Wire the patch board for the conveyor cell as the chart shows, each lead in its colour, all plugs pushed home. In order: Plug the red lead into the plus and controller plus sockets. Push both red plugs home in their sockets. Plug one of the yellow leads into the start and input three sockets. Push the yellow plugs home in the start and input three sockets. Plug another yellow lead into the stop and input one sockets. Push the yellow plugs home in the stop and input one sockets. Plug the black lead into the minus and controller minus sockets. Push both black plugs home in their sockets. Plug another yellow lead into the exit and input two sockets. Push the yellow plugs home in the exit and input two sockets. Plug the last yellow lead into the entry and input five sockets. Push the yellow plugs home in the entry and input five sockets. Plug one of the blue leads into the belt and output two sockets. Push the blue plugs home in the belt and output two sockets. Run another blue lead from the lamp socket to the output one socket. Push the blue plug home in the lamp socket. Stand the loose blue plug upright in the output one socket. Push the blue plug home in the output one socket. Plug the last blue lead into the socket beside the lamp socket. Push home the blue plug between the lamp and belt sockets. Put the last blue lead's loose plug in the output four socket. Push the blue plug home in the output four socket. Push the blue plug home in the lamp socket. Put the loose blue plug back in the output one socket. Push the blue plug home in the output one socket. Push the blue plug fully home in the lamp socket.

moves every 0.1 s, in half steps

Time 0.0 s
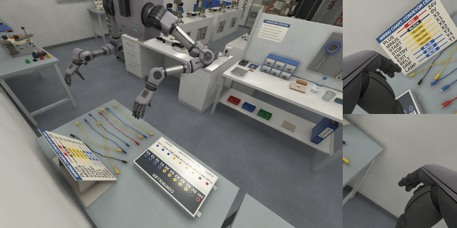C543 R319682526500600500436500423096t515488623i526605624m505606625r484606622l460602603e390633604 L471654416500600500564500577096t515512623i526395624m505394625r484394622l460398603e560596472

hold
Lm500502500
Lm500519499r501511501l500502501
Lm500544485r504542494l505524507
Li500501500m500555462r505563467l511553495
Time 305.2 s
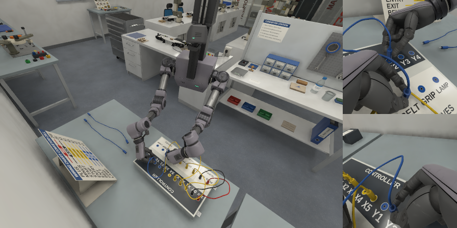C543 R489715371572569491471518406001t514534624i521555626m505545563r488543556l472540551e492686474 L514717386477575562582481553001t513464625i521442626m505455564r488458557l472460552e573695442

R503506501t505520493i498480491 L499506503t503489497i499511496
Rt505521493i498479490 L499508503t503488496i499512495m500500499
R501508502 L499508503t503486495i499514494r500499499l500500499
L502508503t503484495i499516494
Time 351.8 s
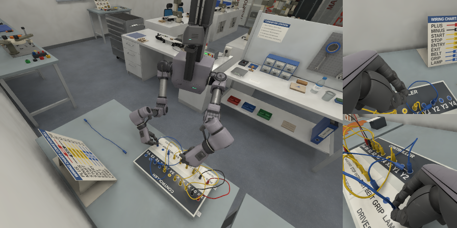C543 R492715404569572506492516402000t515537624i521552626m505545563r488542556l472540551e497714487 L529667352460582541561490579000t512458624i521451625m505457569r489459561l473461555e578669418

L582454515468486488500m500500499
L582464515469486490500
L582476515468486488500
L582486515468486488500
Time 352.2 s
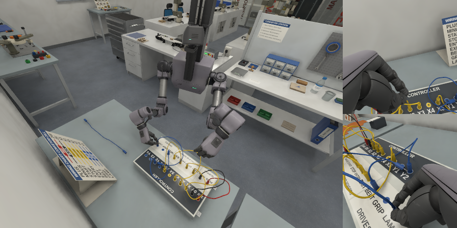C543 R492715404569572506492516402000t515537624i521552626m505545563r488542556l472540551e497714487 L544660354463591519553504585000t512458624i521451625m505457568r489459561l473461555e585678419

L581494513468486488500
L584498514468484488500
L581502513468484488500i500502499
L581504513468486488500t502497498
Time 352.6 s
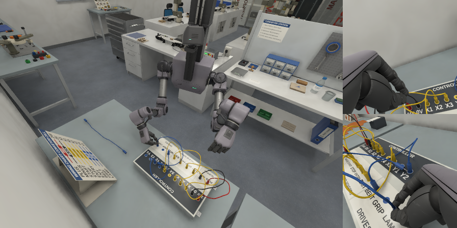C543 R492715404569572506492516402000t515537624i521552626m505545563r488542556l472540551e497714487 L563658355471595490543522588000t512458624i521451625m505457568r489459561l473461555e595687422

L581504513468486488500
L578502513469484490500i500501500
L565502512473486492500t501497499
L552504509480490492500
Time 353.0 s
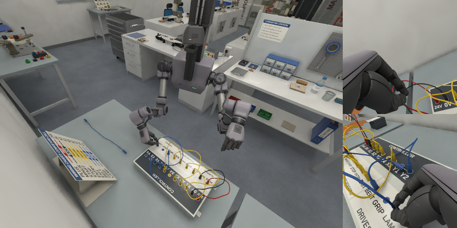C543 R492715404569572506492516402000t515537624i521552626m505545563r488542556l472540551e497714487 L579658356481592466536539585000t512458623i521450625m505457568r489459561l473461555e611695427

L531504506489496495500
hold
L501500502500500500500
hold
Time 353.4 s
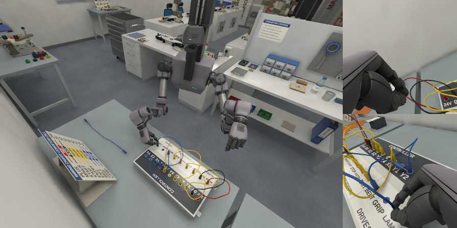C543 R492715404569572506492516402000t515537624i521552626m505545563r488542556l472540551e497714487 L583658357483591461535542584000t512458623i521450625m505457568r489459561l473461555e616697429

Rr500501499
R502506506t501511497i499490496m500500502r500500501l500499501 L499502503500500500500
R502502506t500500499i500502499m500500506r500499505l501498505
R501500504t500492500i501511500m500501508r500497507l500499506
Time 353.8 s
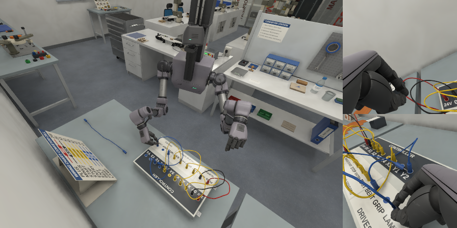C543 R493715404569573506492516402000t515538624i521554626m505544565r488542558l473539553e497714487 L583658357484591461535542584000t512458623i521450625m505457568r489459561l473461555e616697429

R498498504t500490500i501511500m500499508r500498507l500500506
R491492504t500490501i501511500m500500505r500499506l500499504
R482482505t500496500m500499503
R464468507i500501500
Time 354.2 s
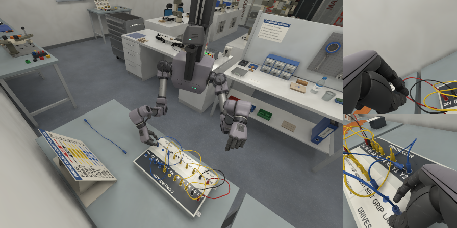C543 R491713405569573506492517402013t515527624i522566625m505544573r489540566l473538559e495714487 L583658357484591461535542584000t512458623i521450625m505457568r489459561l473461555e616697429

R448458508501504504500
R431448508504512514500i500498500 Lt502497499
R418440504508518523500 Li500502499
R412438501509522528500
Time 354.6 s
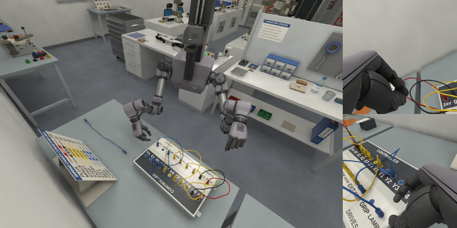C543 R477703406562578504483518403012t515528624i522565625m505544574r489540566l473537559e485710484 L583658357483591461535542584000t512458623i521450625m505457568r489459561l473461555e616697429

R408438499508524530500
R410440498509524532500
R413440496511524531500
R418440492509526532500
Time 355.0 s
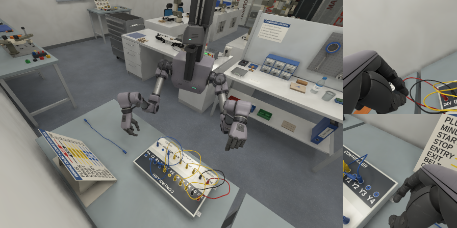C543 R458691406545589500463519409012t515528624i522565625m505544574r489540566l473537559e478700476 L583658357484591461535542584000t512458623i521450625m505457568r489459561l473461555e616697429

R427440491509526532500
R442442493509524532500
R454442492509524532500 Li500501500
R467444491509524532500
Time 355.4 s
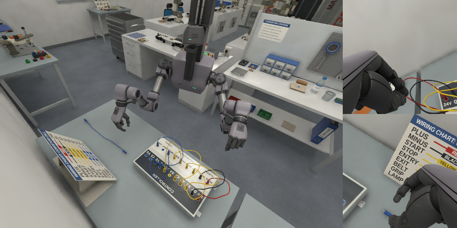C543 R444679404525597500444514418012t515528624i522565625m505544574r489540566l473537559e477688469 L583658357484591461535542584000t512458623i521450625m505457568r489459561l473461555e616697429

R475444488509524532500
R487446487511524531500
R491446487512526533500
R494448484511526534500
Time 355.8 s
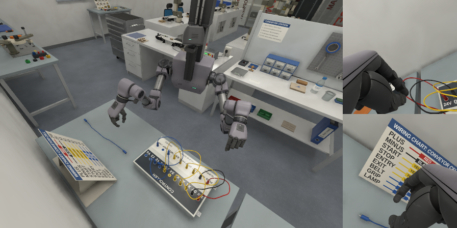C543 R440669403507600503430507429012t515528624i522565625m505544574r489540566l473537559e483678462 L583658357484591461535542584000t512458623i521450625m505457568r489459561l473461555e616697429

R495450482509524532500
R493452478509524532500
R488452475509524532500
R486462476508520526500
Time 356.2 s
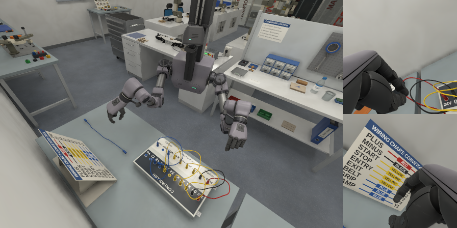C543 R437659399485598511418494443012t515528624i522565625m505544574r489540566l473537559e489668458 L583658357484591461535542584000t512458623i521450625m505457568r489459561l473461555e616697429

R488474479506514520500
R492486488503508512500
hold
hold
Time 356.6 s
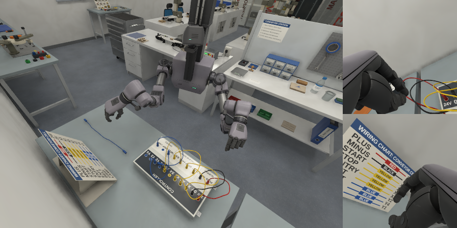C543 R435653396475595517414486450012t515528624i522565625m505544574r489540566l473537559e489663457 L583658357484591461535542584000t512458623i521450625m505457568r489459561l473461555e616697429

hold
hold
hold
R501502497
hold
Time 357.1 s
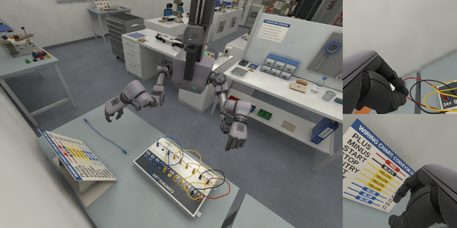C543 R435654396475595516414486450012t515528624i522565625m505544574r489540566l473537559e489663457 L583658357484591461535542584000t512458623i521450625m505457568r489459561l473461555e616697429

hold
hold
B499500503
B497502514
B493504531
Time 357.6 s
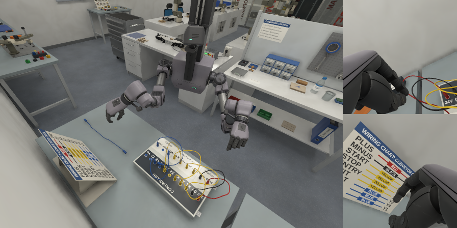C543 R437654394475595516415486449012t515528624i522565625m505544574r489540566l473537559e491663456 L585658358484591461534542584000t512458623i521450625m505457568r489459561l473461555e618697430

B488506549
B485508561
B483509568
B483509570
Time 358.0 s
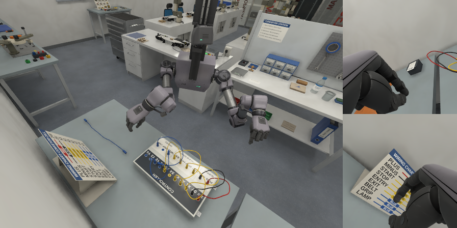C543 R470654380472595511426486434012t515528624i522565625m505544574r489540566l473537559e508663451 L623658371491591459518542589000t512458623i521450625m505457568r489459561l473461555e637697446

R498500501 B483508568
B485507559
B488506547
B493503529
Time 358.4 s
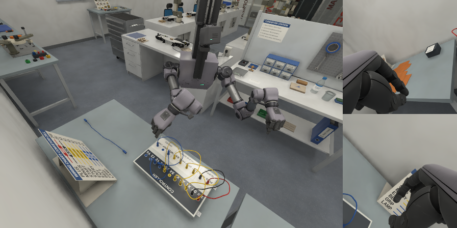C543 R497654373471595507437486424012t515528624i522565625m505544574r489540566l473537559e527663449 L650659387498591458504542591000t512458623i521450625m505457568r489459561l473461555e656697466

B498501512
hold
hold
hold
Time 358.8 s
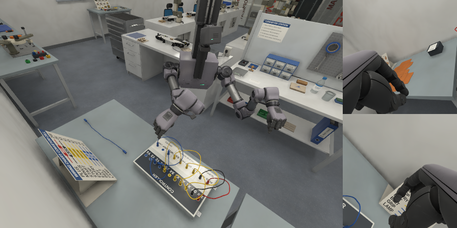C543 R500654372471595506438486423012t515528624i522565625m505544574r489540566l473537559e529663449 L653658389499591458503542591000t512458623i521450625m505457568r489459561l473461555e657697469

hold
hold
hold
R501524497502500503500
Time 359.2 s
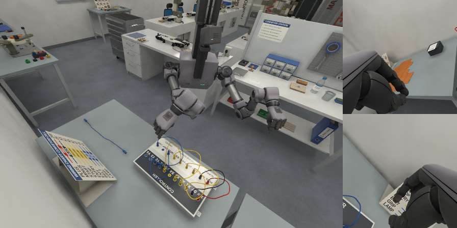C543 R500654372471595506438486423012t515528624i522565625m505544574r489540566l473537559e529663449 L653658389499591458503542591000t512458623i521450625m505457568r489459561l473461555e657697469

R500554493504500507500
R502586489509500511500
R503602486509498513500
R503612486508498512500
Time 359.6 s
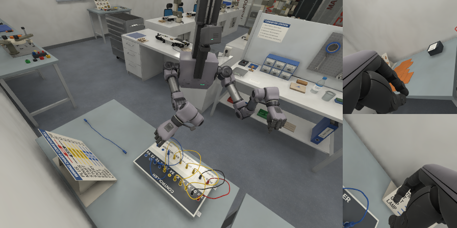C543 R500672370463592512440486421012t515528624i522565625m505544574r489540566l473537559e530671451 L653658389499591458503542591000t512458623i521450625m505457568r489459561l473461555e657697469

R502616489508500512500
R502614492507500510500
R500616493504498507500
R499612496502498503500
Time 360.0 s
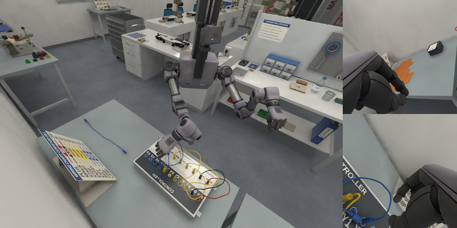C543 R501692368458590515441486421012t515528624i522565625m505544574r489540566l473537559e531681455 L653658389499591458503542591000t512458623i521450625m505457568r489459561l473461555e657697469

R499612498501500502500
R500594500
R500576500
R500556500
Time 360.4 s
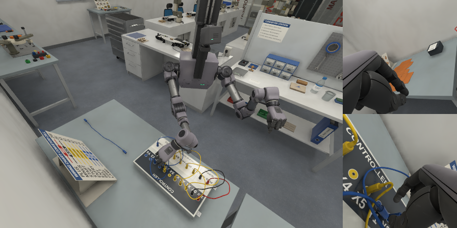C543 R500714368457589516441486421012t515528624i522565625m505544574r489540566l473537559e530689459 L653658389499591458503542591000t512458623i521450625m505457568r489459561l473461555e657697469

R500540500
R500524500
R500516500
R500508500
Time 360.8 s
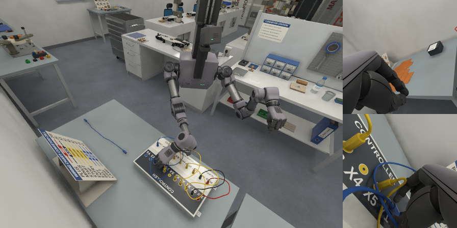C543 R501718368458589516441486420012t515528624i522565625m505544574r489540566l473537559e530691460 L653658389499591458503542591000t512458623i521450625m505457568r489459561l473461555e657697469

hold
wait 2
R502500499
Rt500501500i500499500
Rt500504500i500496500
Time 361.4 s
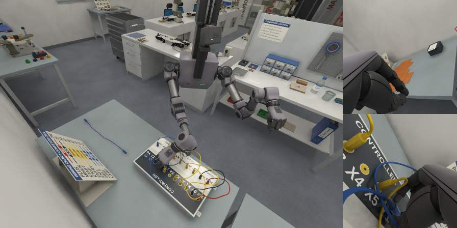C543 R501719368458589516441486420012t515528624i522565625m505544574r489540566l473537559e530691460 L653658389499591458503542591000t512458623i521450625m505457568r489459561l473461555e657697469

Ri500496500
Rt500504500i500495500
Rt500503500i500495500
Rt500503500i500495500
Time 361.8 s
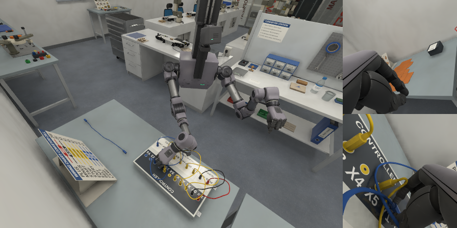C543 R501719368458589516441486420004t515532624i522559626m505544574r489540566l473537559e530691460 L653658389499591458503542591000t512458623i521450625m505457568r489459561l473461555e657697469

Rt500504500i500495500
Rt501503500i500496499r500500499
Rt501505499i500494498m500500498r500500498l500500498
Rt501506499i500493498m500500497r500500497
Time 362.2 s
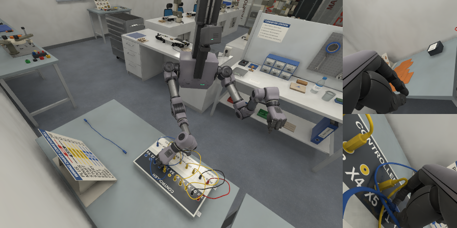C543 R501719368458589516441486420003t515533625i521557626m505544574r489540566l473537559e530691460 L653658389499591458503542591000t512458623i521450625m505457568r489459561l473461555e657697469

Rm500500497r500500497l500500497
Rm500500497r500500497
hold
Rm500500498r500501498l500501499
hold
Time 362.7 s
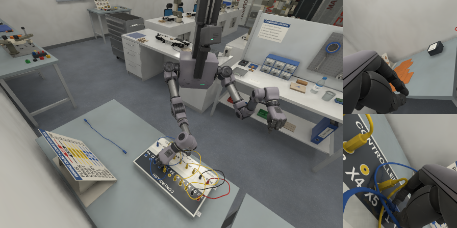C543 R501719368458589516441486420002t515533625i521557626m505544569r489541561l473538556e530691460 L653658389499591458503542591000t512458623i521450625m505457568r489459561l473461555e657697469

hold
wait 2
R498490501t501508497i499492497m500500499l500500499
R498478501t501509497m500500498r500501498l500501498
R498458501499500496500i499491497m500500497
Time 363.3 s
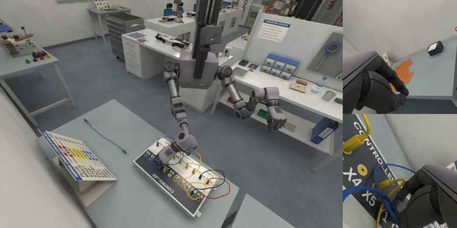C543 R501717368458589516441486420002t514533624i521557626m505544568r488541560l473539554e530690460 L653659389499591458503542591000t512458623i521450625m505457568r489459561l473461555e657697469

R500444500499498491500t501507498i499493497m500501498r500501498l500501498
R497440499495496482500t502505499i500494498
R496444501493494471500m500500501r500500501l500500501
R492450503491494465500
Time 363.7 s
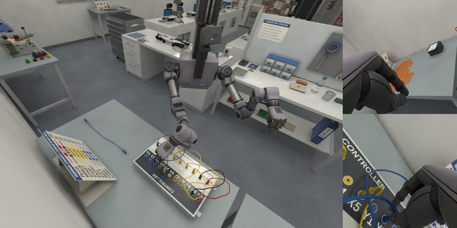C543 R501706368469594512442491419003t514533625i521557626m505544566r488542558l472539553e529689459 L653658389499591458503542591000t512458623i521450625m505457568r489459561l473461555e657697469

R489454502490494463500m500499502
R487458502490492463500
R482464502491492465500t501507498l500499500
R481472503491494465500t501508498i499493497m500500499
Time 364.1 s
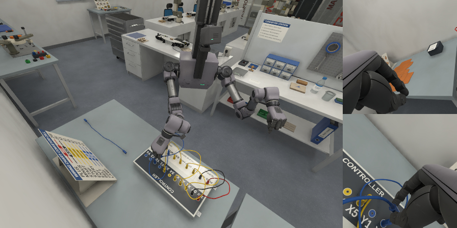C543 R499698368490599505444498417002t515533625i521557626m505543568r488542560l472539554e523689457 L653658389499591458503542591000t512458623i521450625m505457568r489459561l473461555e657697469

R479476502490494463500i499493498
R479482502490492463500t502506499i500494498
R479490502491492465500
R479496502490494463500m500500501
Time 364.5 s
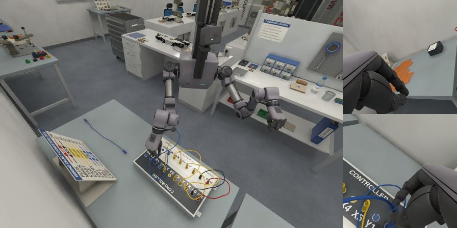C543 R496694368518598497450507414002t514533625i521557626m505543567r488542560l473538554e512690457 L653658389499591458503542591000t512458623i521450625m505457568r489459561l473461555e657697469

R481500503490494463500
R481502503490492463500
R479504502490492463500t502507498
R479504502490494463500t502508498i499493498m500501499
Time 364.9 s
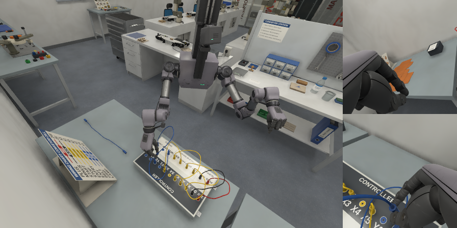C543 R494693369540591493456512411002t515533625i521557626m505543568r488542560l473538554e499694459 L653658389499591458503542591000t512458623i521450625m505457568r489459561l473461555e657697469

R479504502490494463500t502509498i499492497r500500499l500501499
R481504501490494463500i499491497m500501498
R481504501491494465500m500500498r500500498l500501498
R484504501492494470500
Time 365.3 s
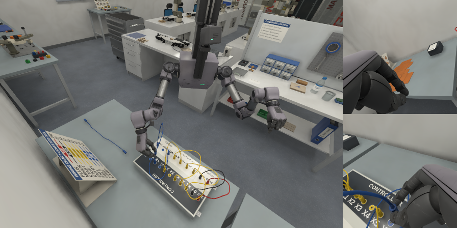C543 R490694369564576489465516408002t515534625i521557626m505545566r488542558l472539553e486697465 L653658389499591458503542591000t512458623i521450625m505457568r489459561l473461555e657697469

R488502501494496477500
R493502500496498486500t502507498i499492497
Ri500493497
Rt502505498i500494498m500500501r500500501l500499501
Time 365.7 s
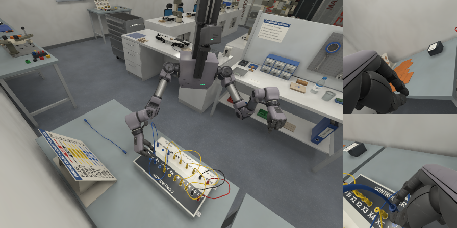C543 R489694369573568488469517406002t515533625i521557626m505544565r488542558l472540552e480698467 L653658389499591458503542591000t512458623i521450625m505457568r489459561l473461555e657697469

Rm500500502r500500502l500499502
R500500500
Rm500500502
hold
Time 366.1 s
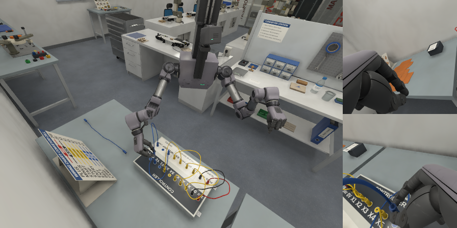C543 R489694369572568488469517406003t515533624i521557626m505544567r488542559l473539554e480698467 L653658389499591458503542591000t512458623i521450625m505457568r489459561l473461555e657697469

hold
hold
hold
R509518496
R521538491499500503500t501508498i499492497
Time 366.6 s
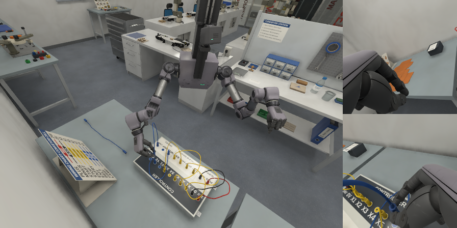C543 R489694369572568488469517406003t515533624i521557626m505544568r488542559l473539554e481698467 L653658389499591458503542591000t512458623i521450625m505457568r489459561l473461555e657697469

R535560484i499491497m500500499
R540568481498500504500t501509498m500500498r500500499l500501499 Lt501498499
R532568486
R519558492t501510497i499490496m500500498r500500498l500501498
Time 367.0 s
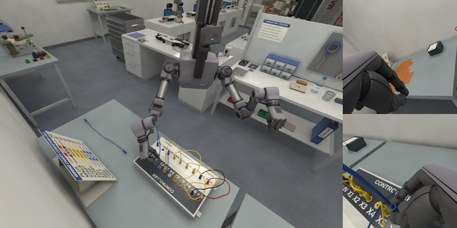C543 R496708365571569488469515406002t514533624i521557626m505544566r488542559l472539553e488702468 L653658389499591458503542591000t512458623i521450625m505457568r489459561l473461555e657697469

R506540498t502512497i499488496m500500498r500501498
R502530499t502509498i499491497m500500498
Rl500500499
R501506502t502511497i499488496m500500499r500500499
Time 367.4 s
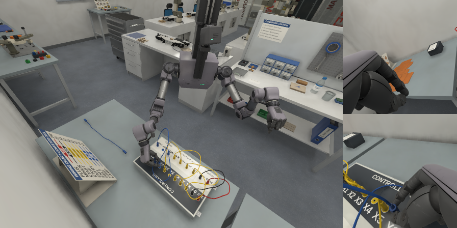C543 R497714365571570488469515406002t514534625i521556626m505545564r488543557l472540552e490704469 L653658389499591458503542591000t512458623i521450625m505457568r489459561l473461555e657697469

Rt502512496i499488495 Lt502497499
hold
Rt503513496i499488495
hold
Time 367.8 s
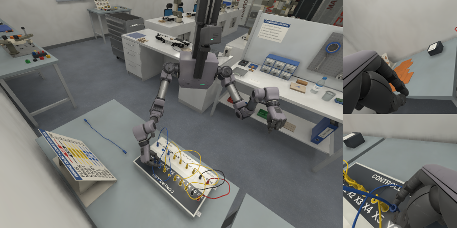C543 R497714365571570488469515406001t513534624i521556626m505545563r488543556l472540551e489704470 L653658389499591458503542591000t512458623i521450625m505457568r489459561l473461555e657697469

hold
hold
hold
R501502502502500499500
R503502501506500498500
